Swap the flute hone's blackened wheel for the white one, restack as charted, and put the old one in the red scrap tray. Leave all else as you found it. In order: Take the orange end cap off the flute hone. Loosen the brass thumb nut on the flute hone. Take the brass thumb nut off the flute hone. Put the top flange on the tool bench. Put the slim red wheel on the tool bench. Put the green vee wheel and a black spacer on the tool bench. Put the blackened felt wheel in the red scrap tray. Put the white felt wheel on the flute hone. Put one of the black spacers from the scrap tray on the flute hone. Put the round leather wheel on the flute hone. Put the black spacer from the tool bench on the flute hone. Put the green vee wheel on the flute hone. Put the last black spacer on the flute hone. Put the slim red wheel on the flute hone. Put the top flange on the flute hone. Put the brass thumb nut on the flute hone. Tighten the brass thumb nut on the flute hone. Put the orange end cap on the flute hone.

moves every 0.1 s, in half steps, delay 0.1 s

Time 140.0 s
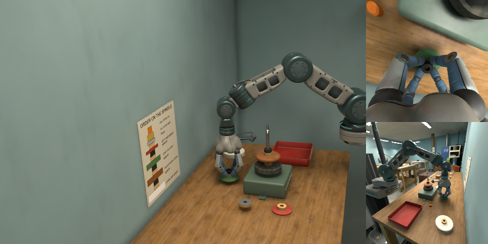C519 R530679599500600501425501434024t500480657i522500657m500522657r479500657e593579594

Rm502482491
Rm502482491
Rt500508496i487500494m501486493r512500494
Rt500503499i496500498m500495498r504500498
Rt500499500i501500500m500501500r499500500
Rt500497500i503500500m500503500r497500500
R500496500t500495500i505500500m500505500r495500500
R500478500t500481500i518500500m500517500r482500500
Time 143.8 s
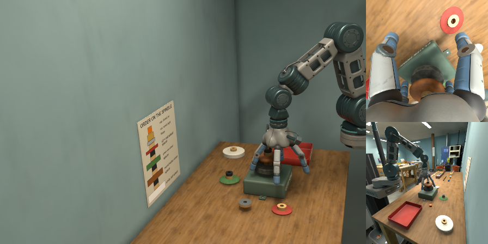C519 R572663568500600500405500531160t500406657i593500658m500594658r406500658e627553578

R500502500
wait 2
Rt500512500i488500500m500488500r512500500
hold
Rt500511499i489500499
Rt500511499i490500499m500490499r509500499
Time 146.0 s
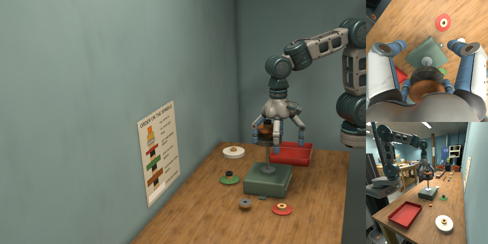C519 R571634568500600500405500531134t500426657i574500657m500580656r420500656e640551580

R501412498m500482502r518500502
R502436500m500481503r519500502
R500458502m500480503r520500502
R508476515m500478503r521500502
R525484537m500477502r522500502
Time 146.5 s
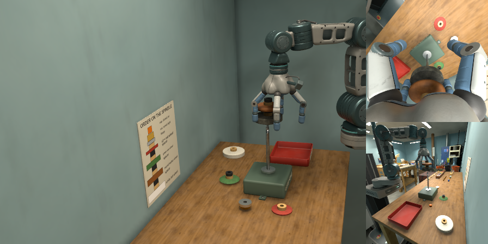C519 R572616568500600500405500530134t500426657i574500657m500579656r421500656e643551580

R542498562m500476502r523500502
R554516580m500475502r524500503
R557538585m500474502r526500503
R557550583m500473502r527500503
R554558580m500473502r528500502
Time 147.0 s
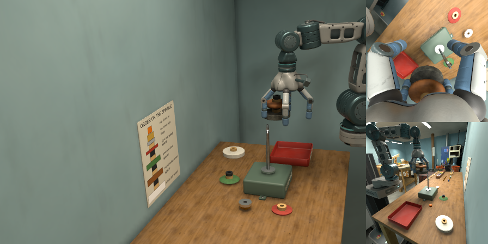C519 R584620586500600500405500530133t500426657i574500657m500579657r421500657e655552586

R552562578m500472502r529500502
R551566574m500471501r530500501
R550570570m500470501r531500501
R547574569m500468501r532500501
R545576567r533500501
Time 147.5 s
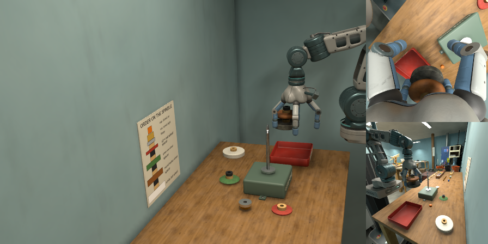C519 R598639606500600500405500530133t500426657i574500657m500579657r421500657e665553591

R544576563m500467500r534500500
R541574558m500466500r535500500e491494529
R535574553m500465500r536500500e487492559
R533578550m500464500r537500500e481492583
R531576542m500463500r538500500e475498578
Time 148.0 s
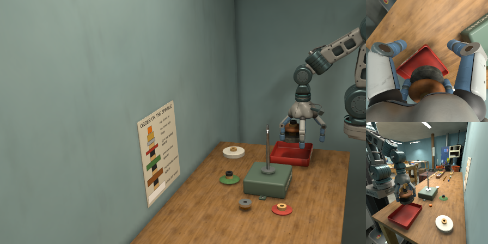C519 R609660622500600500405501530133t500426657i574500657m500579657r421500657e664552600

R521560526m500462499r539500499e473502550
R507538511m500461499r540500499e479504526
R501516504m500460499
Rm500459499r541500498
Rm500458498r542500498
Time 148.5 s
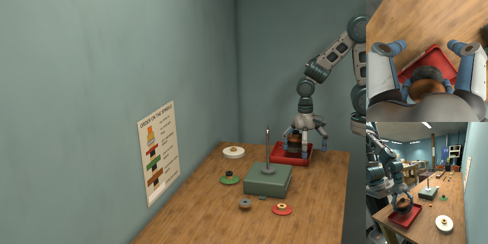C519 R613672627500600500405500530133t500426657i574500657m500579657r421500657e658552613

Rm500457498r543500498
Rm500456498r544500497
R500502500m500455497
R500514500r545500497
R500528500m500454497e477506514
R500536500m500453497r546500497e470510520
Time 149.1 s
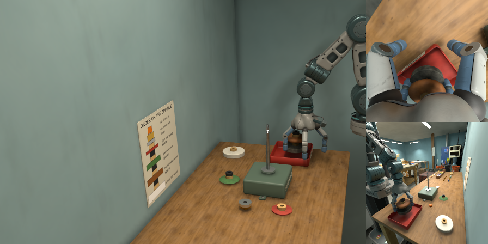C519 R613673627500600500405500531133t500426657i574500657m500579657r422500657e656552613

R500534500e471510517
R500528500m500452497r547500497e477510514
R500518500e485508508
R500508500m500451497r548500497e495504503
hold
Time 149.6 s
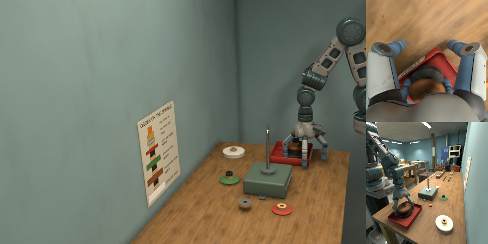C519 R613681627500600500405500531133t500426657i574500657m500578657r422500657e649555617

Rm500450497r549500497
hold
Rm500500502r500500502
Rm500504501r496500501
Rm500503501r497500501
Rm500504500r496500500
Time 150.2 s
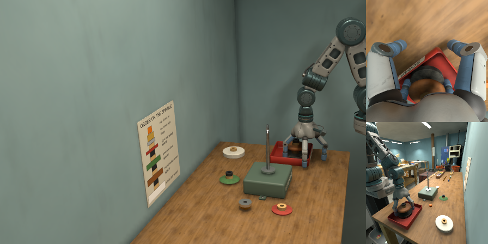C519 R613681627500600500405500531136t500426657i574500657m500581657r419500657e650555617

Rm500505500r495500500
Rm500506499r494500499
Rm500506499r494500499
Rm500506499r494500499
Rm500505499r495500499
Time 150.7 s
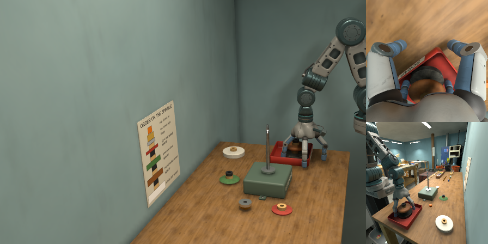C519 R613681627500600500405500531143t500426657i574500657m500588657r412500657e649555617

Rm500505499r495500499
Rm500505499r495500499
Rm500505499r495500499
Rm500505499r495500499
R500492500m500505498r495500498
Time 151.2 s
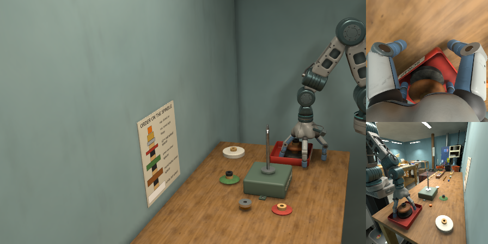C519 R613681627500600500405500531151t500426657i574500657m500596655r404500655e649555617

R500472500r496500498
R500450500r497500499e552490496
R500434500e569490498
R496434501e559494498
R477452506500502500500e523498501
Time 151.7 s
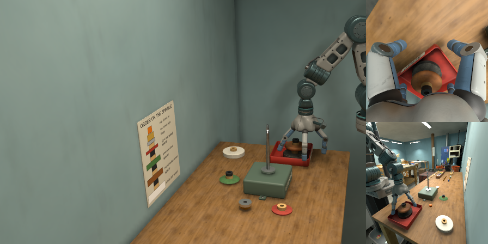C519 R613672627500600500405500531156t500426657i574500657m500601654r399500654e659553616

R451470512500504498500
R423478521500506498500
R401478526500508500500
R394482528502508501500
R392488530502508501500
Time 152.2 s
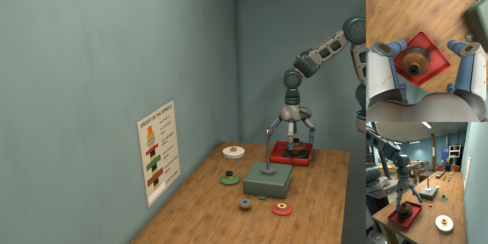C519 R600663631501600500406500534156t500426657i574500657m500601654r398500654e653554617

R390492529502508501500
R390498529500508502500
R390506529500508502500
R392516530502508501500
R395528527502508501500
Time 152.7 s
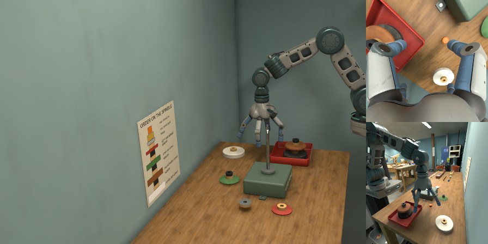C519 R568661639501600501409500542156t500426657i574500657m500601654r398500654e629563620

R405536525502508501500
R430540519503506503500
R458536512503504503500
R481520505
R494506501
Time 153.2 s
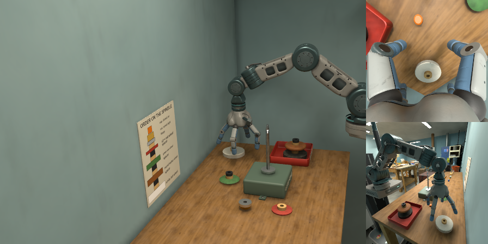C519 R547669645501600502412500547156t500426657i574500657m500601653r398500654e610577622

hold
hold
hold
R499524504t500495500i508500500m500494502r507500502
R500546510t500480500i520500500m500492504r508500504
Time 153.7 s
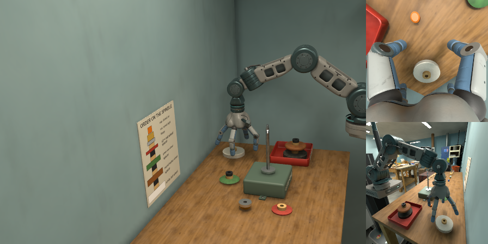C519 R546670645500600502412499547156t500426657i574500657m500601653r398500654e609577622

R500558510t500482501e489530513
R502550508t500487500e493530514
R501530504e496516507
R500510502
hold
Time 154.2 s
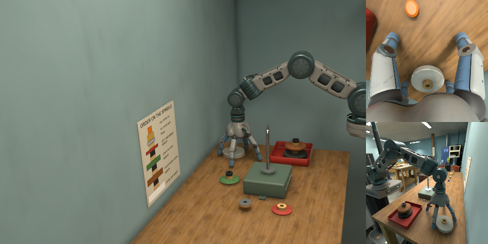C519 R547682647500600502412499547160t500407658i593500657m500594657r406500657e607583625

hold
Rt500506500i494500500m500494500r506500500
Rt500512500i488500500m500488500r512500500
Ri488500500m500488500
Rt500510499i489500499m500489499r510500499
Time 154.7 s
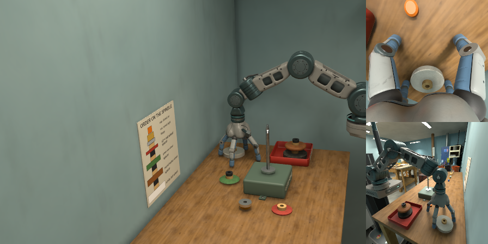C519 R546682647500600502412499547151t500415658i586500658m500586658r414500658e607583625

Rt500509500i490500500m500490500r510500500
Rt500502500i496500501m500495501r504500501
Rt500509502i482500503m500480504r520500504
Rt500521502i465500501m500461502r539500502
Rt500530501i452500497m500447498r553500499
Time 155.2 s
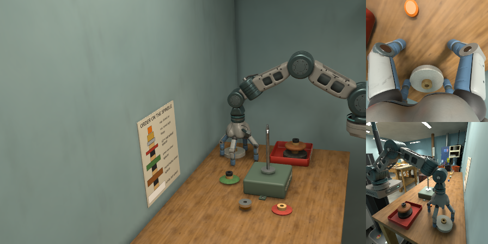C519 R546682647500600502412499547133t500427659i570500659m500579658r419500658e607583625

Rm500448497r553500498
Rt500485498i525500498m500496499r507500499
Rt500476498m500495499r508500499
Rm500494499r510500499
Rm500491500r512500500
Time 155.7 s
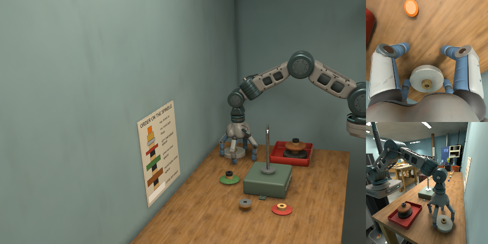C519 R546682647500600502412499547130t500431658i563500659m500580657r419500657e607583625

R500496500m500489500r513500500
R501484498500496500500m500487500r513500500
R504466491500490500500m500486501r514500501
R513442476500478500500m500484502r515500502
R519424460500464500500m500483502r517500502
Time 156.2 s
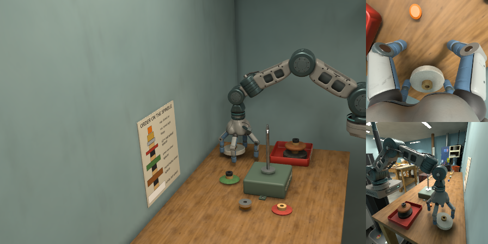C519 R547677646500600502409499542135t500427658i573500658m500580655r421500655e608581624

R525414451500456500500m500482502r518500503
R528410446500452500500m500481503r519500503
R530408444500452500500m500480503r520500503
R533410441502450500500m500478503r521500503
R533412439501450498500m500477503r522500503
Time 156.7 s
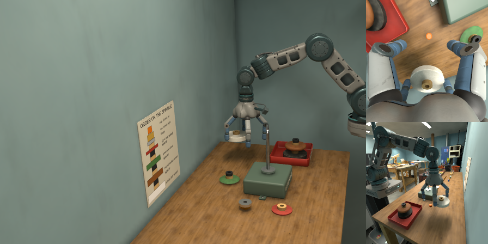C519 R553656634498600502400498506134t500426658i573500658m500580656r421500656e621566617

R532412437500450498500m500476502r523500502
R534414434500450498500m500475502r525500502
R536418434500450500500m500474502r526500502
R537420430500452500500m500473502r527500502
R538424425500452498500m500472502r528500502
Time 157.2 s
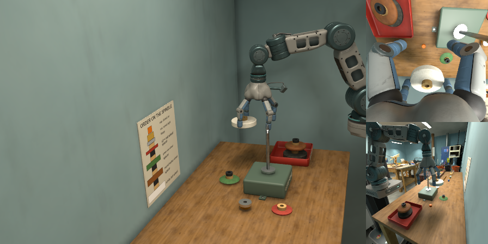C519 R563631615496600502410497456133t500426658i573500658m500579656r421500657e635557610

R539430421500450498500m500472502r530500502
R540438418500450500500m500471502
R545456413500450500500m500470501r532500501
R545478411500452500500m500468501r532500501
R535506430500462498500m500467501r534500501
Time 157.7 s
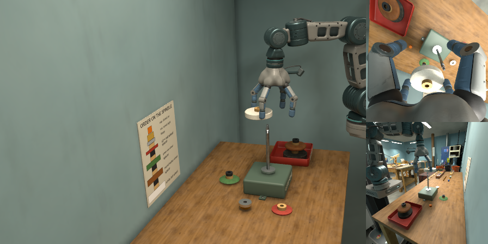C519 R574616593495600500439498421133t500426658i573500658m500579657r421500657e647552604

R522524456500472498500m500466501
R510520481m500465501r536500500
R503506495498496500500m500464500
Rm500463500r537500500
Rm500462500r538500500
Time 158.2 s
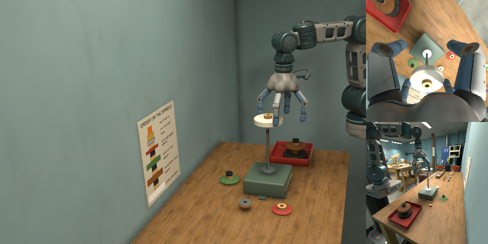C519 R578619585496600500453498412133t500426658i573500658m500579657r421500657e651552603

Rr539500499
Rm500461499r540500499
R500502500m500460499r541500499
R498508499m500459499r542500498
R495516497m500458499r543500498
R496518499m500457498r544500498
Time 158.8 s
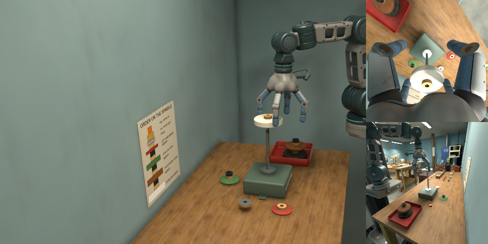C519 R578620585496600499453498412133t500426658i573500658m500579657r421500657e651552603

R498514500m500456498r545500498
R498510499m500455498
R498508499m500454497r546500497
R500506498
R503504497m500453497r547500497
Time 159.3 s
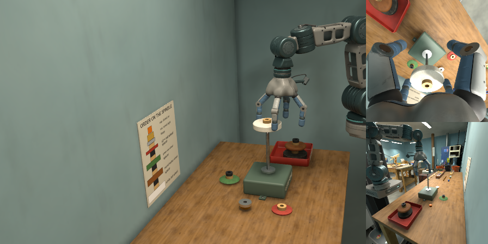C519 R577624585496600499453497412133t500426658i573500658m500579657r422500657e649552603

R506502499m500453497
R506502501m500452497r548500497
R505502503r549500497
R501502506m500451497
R497502505r550500497
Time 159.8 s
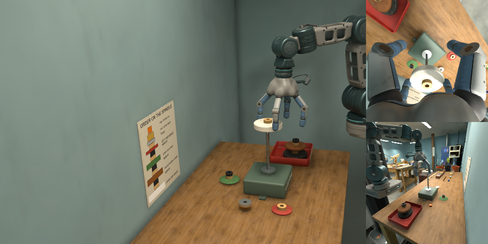C519 R578624584495600499453497412133t500426658i573500658m500578657r422500657e651552604

R495502503m500450497
R494502499r551500497
R495502495
R501502496
R502506500
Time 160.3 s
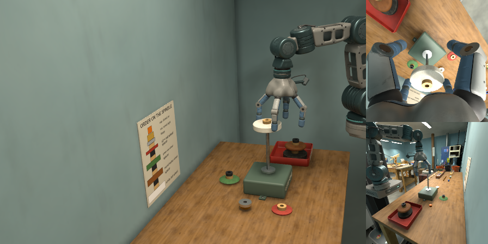C519 R577624585496600499453498412133t500426658i573500658m500578657r421500657e649552603

hold
R502502500
hold
hold
R500508500
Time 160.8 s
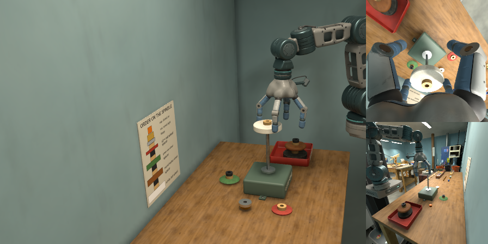C519 R578625585496600499453497412132t500426658i573500658m500578657r421500657e650552603

R500518502
R500522502
R500520500m500450496r551500496
hold
hold
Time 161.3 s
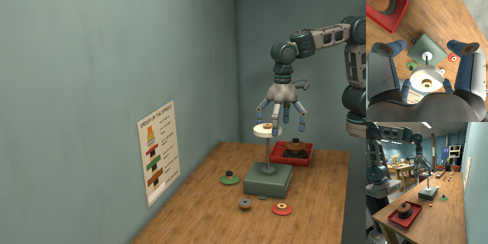C519 R578629585496600499453497412133t500426658i573500658m500578657r421500657e649552603

hold
R500516500
R500536500
R500560500
R500578500e480512503
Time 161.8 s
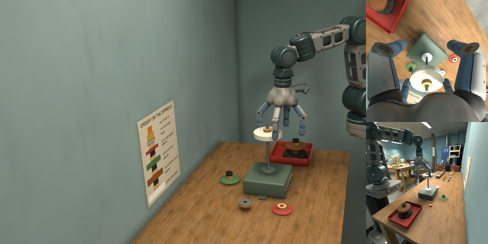C519 R578633585496600499453497412132t500426658i573500658m500578657r421500657e648552603

R500588500
R500590500
R500584500
R500574500
R502554500
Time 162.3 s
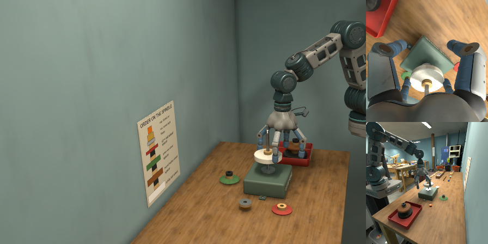C519 R578654585496600499453498412132t500426658i573500658m500578657r421500657e640555602

R500534500
R500516500
hold
hold
Rm500485503r515500503
